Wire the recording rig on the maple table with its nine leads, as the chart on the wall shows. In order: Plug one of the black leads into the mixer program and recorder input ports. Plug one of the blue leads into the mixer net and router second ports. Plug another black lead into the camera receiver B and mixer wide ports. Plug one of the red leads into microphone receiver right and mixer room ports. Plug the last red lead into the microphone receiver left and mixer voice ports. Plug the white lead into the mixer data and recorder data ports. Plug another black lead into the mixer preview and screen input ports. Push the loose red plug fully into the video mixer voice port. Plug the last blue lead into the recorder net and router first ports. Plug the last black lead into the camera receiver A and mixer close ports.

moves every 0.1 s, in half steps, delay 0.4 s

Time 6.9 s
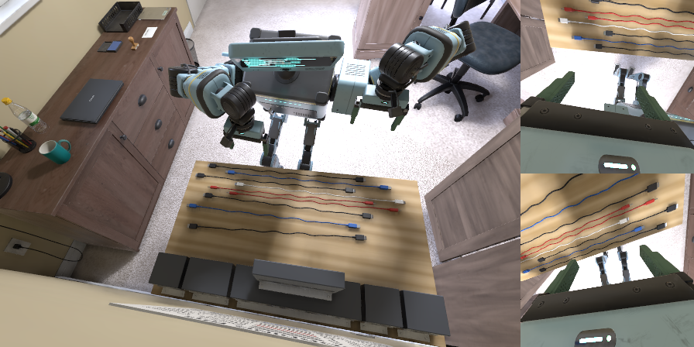C560 R477668369500600500405500530110e424635420 L575655380500600500405500530110e634622425

hold
R500494500e499506496 L500496500
R501482502e500510487 L501482502e499482506
R501468502e501502484 L500466503e497464510
R500454500498500501500e505492486 L500456503e497454510
R500446500e510482490 L500448500498500501500e495452509
R500450500e509478493 L502450499e495454506
R501456502e508476497 L500456500e496456505
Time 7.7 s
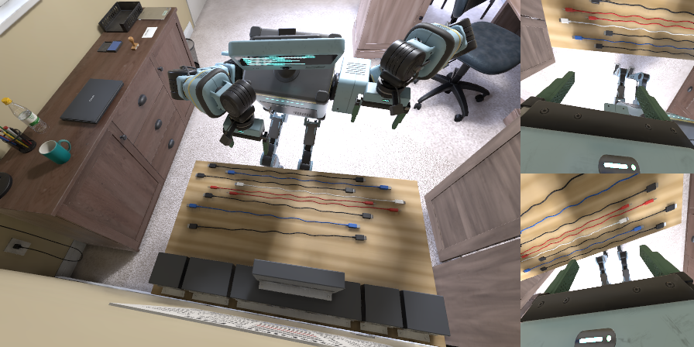C560 R477665369500600500405500530110e424636419 L576652380500600500405500530110e633620426

R500460500e506472498 L500458500e495456504
R500462500e504470499 L500460500e495456504
R500460500e506466501 L500460500e497456502
R500462497e505462504 L499462498e497456502
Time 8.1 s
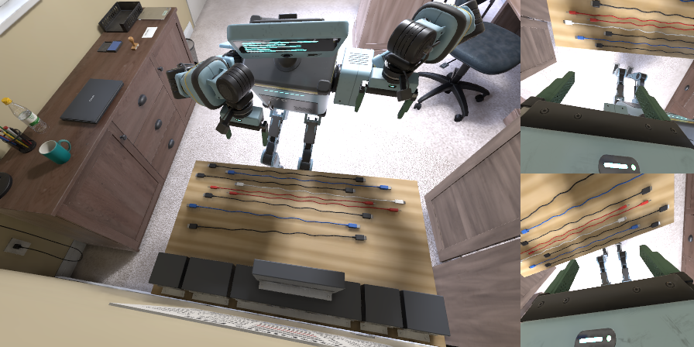C560 R477653369500600499405500530110e426632416 L576641381500600499405500530110e632610428

R500474497e501466504 L500472497502500499500e498458501
R499490498502500499500e498482501 L500488497e500476497
R499500498 L499500498
hold
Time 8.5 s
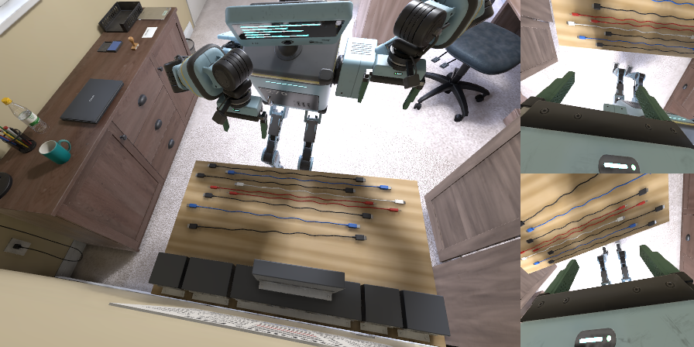C560 R477643369500600499405500530110e428623417 L576631381500600499405500530110e631598429

hold
hold
hold
B506502497
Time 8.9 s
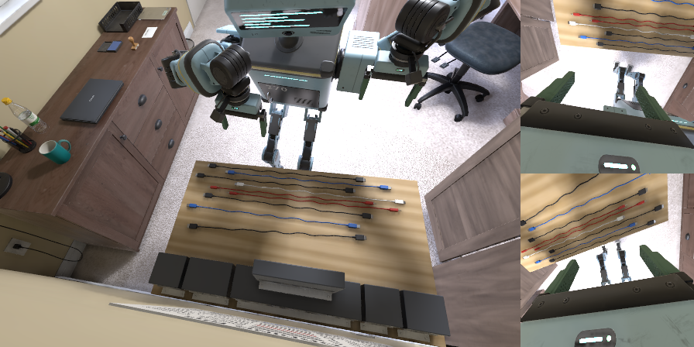C560 R477642368500600500405500530110e427621417 L575630380500600500405500530110e632594428

B518507492
B533513486
B543516481
B545517480
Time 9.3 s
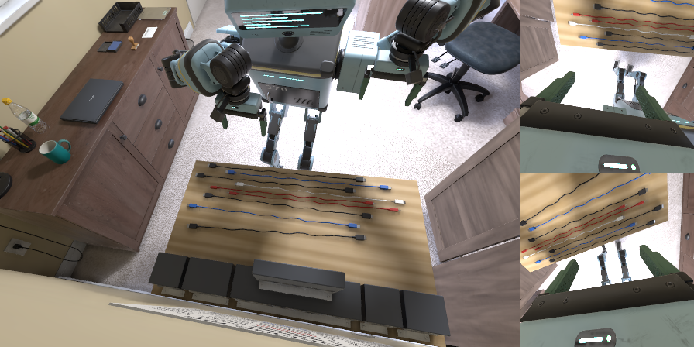C560 R477642369500600500405500530110e427621417 L575629380500600500405500530110e632595429

B538515482
B526510488
B511504495
hold
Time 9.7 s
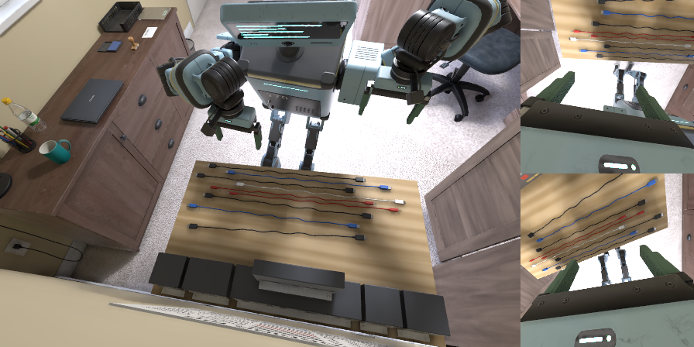C560 R473642354500600500406500534110e425621407 L572629361500600500406500534110e630595411

hold
hold
hold
hold
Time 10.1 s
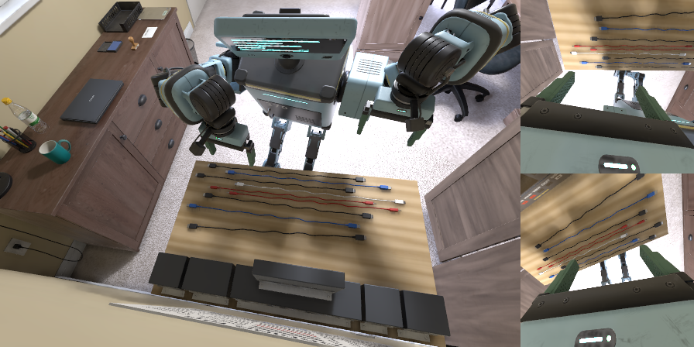C560 R469642345500600500407500537110e424621398 L568629349500600501407500537110e628595393

hold
hold
hold
L500500497
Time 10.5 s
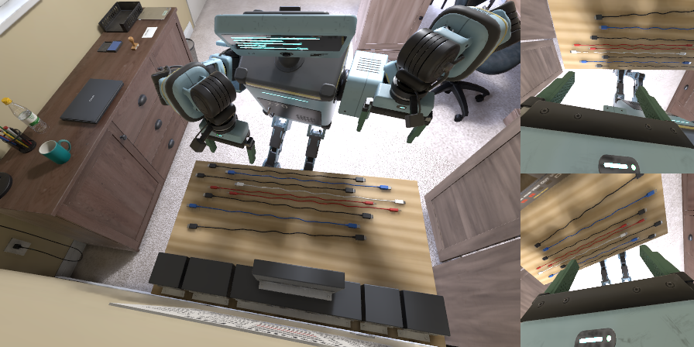C560 R470642346500600500407500537110e424621398 L568629350500600500407500537110e628595394

L501502494497500500500
L501504492496500501500
L503504488494500502500
L505504481491502502500
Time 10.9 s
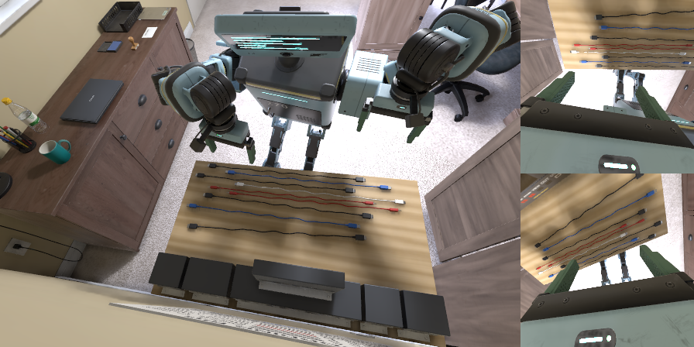C560 R469642346500600500407500537110e424621398 L568629350500600500407500537110e628595394

L505506474487502503500
L504506469484502502500
L506506465484502502500
L508506461481502502500
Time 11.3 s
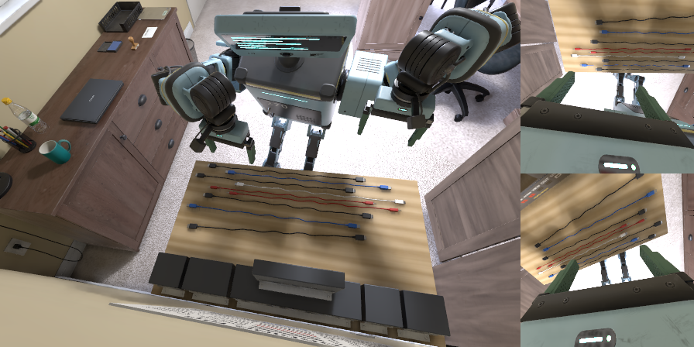C560 R469642346500600500407500537110e424621398 L569630347499600495407501538110e629596394

L510506457478504502500
L509504453477506503500e512512503
L508502448472506504500e515514503
L508500445471506502500e517516499
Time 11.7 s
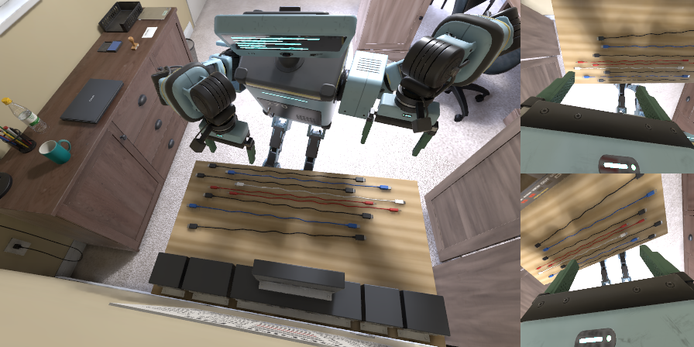C560 R469642346500600500407500537110e424621398 L570631341497599485408503539110e631597393

L510498444468508502500e517518499
L510496441467510500500
L509492440464512500500
L506488439462514499500
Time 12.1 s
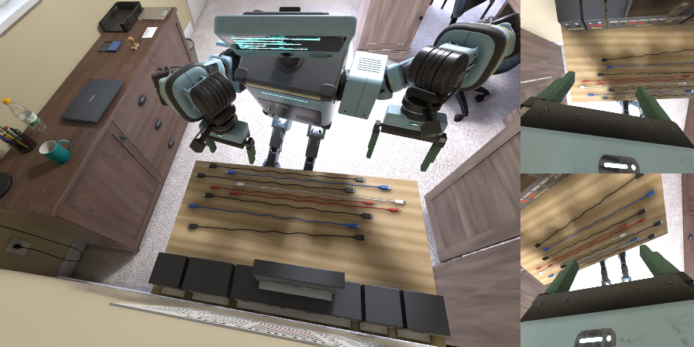C560 R469642346500600500407500537110e424621398 L572632330494594466409509541110e634600393

L505484441460514498500
L503480442460516498500e517524499
L499476447458520495500
L496470452457520493500
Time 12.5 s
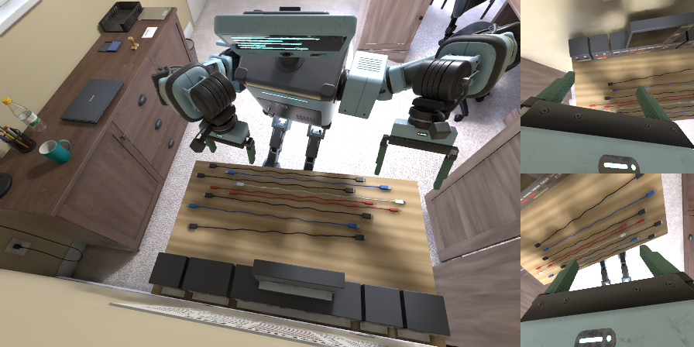C560 R469642346500600500407500537110e423621398 L573631316489582444413520545110e637605393

L491468456455522492500
L488464461453524491500e519536495
L482462471451526490500e519534498
L475460481451528485500e518536496
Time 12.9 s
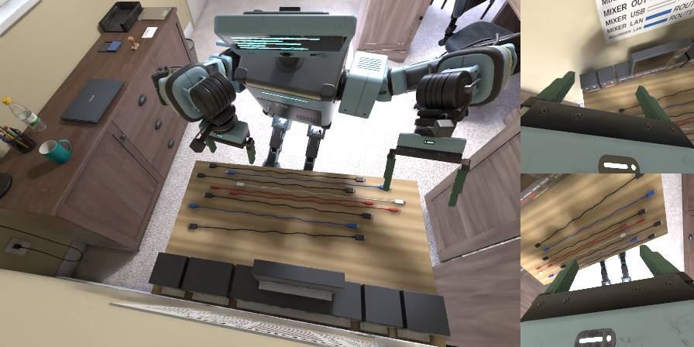C560 R469642346500600500407500537110e424621398 L573626304482562423420537548110e642611392

L473462491451528485500e518542494
L474460495449528486500e518544494
L479456499447528488500e518544496
L487458503447526491500e518552496
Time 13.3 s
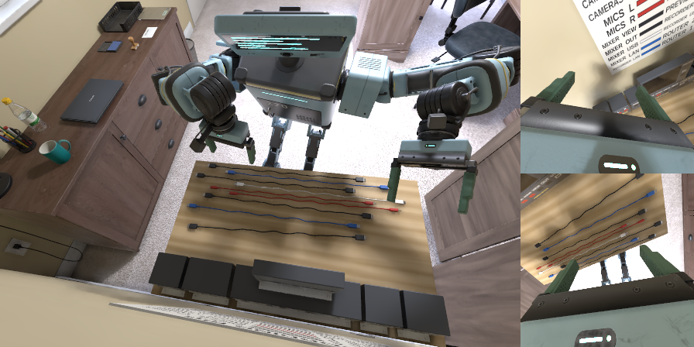C560 R470642346500600500407500537110e424621398 L570618296470533411433559545110e646618391

L492464509449526489500e516556495
L495480509452526487500e515560493
L498500507457522488500e511560491
L492518506465520487500
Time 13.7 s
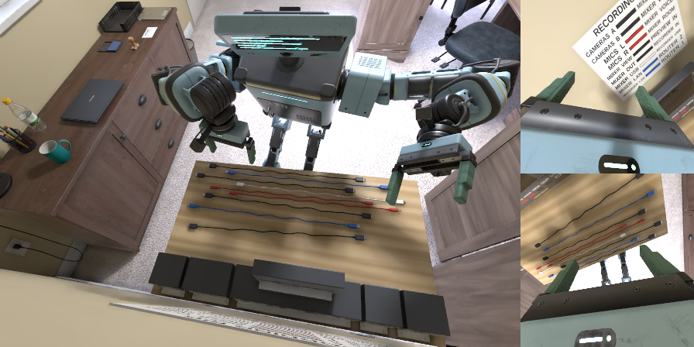C560 R469642346500600500407500537110e424621398 L565608296452501412448580529110e649627390

L482528509468522485500
L471536512468524482500
L459544519468526479500
L450554524467528477500
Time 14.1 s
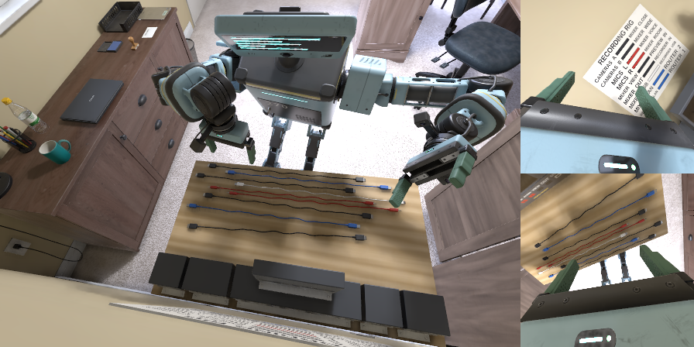C560 R469642346500600500407500537110e424621398 L563606298436478426459591507110e652639388

Re502500499 L439560529469530476500e484546467
L431566536471532472500
L420580547464538467500
L421586549467538467500e471530456
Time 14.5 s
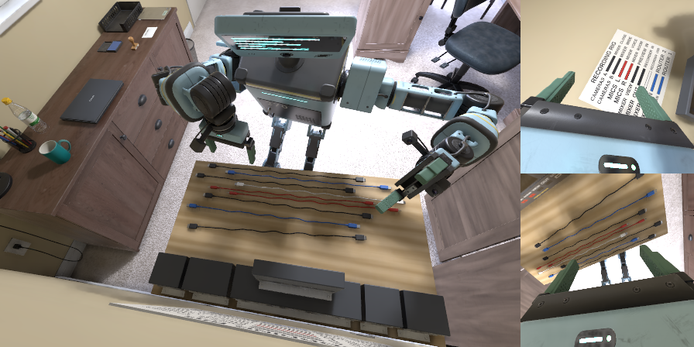C560 R469642346500600500407500537110e424621398 L556614301420472447473596490110e652650384

L427586549471536466500e471518459
L431588554470538465500e471510459
L436596558469540463500e467508457
L445598556471540462500e464504457
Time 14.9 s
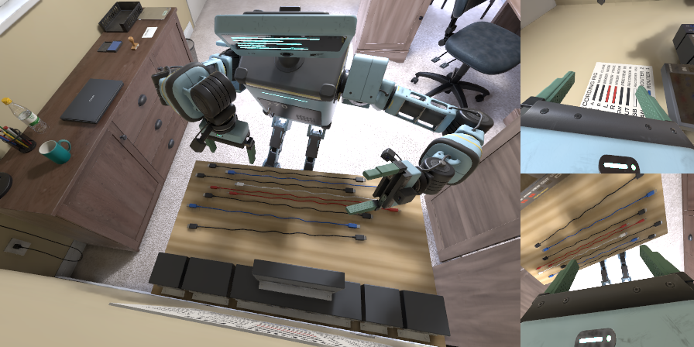C560 R469642346500600500407500537110e424621398 L541629310405480475488595471110e648660376

L453600554471540459500e466494460
L466602551471540459500e465488461
L479600544470540458500e462486461
L491598537471538456500e466482466
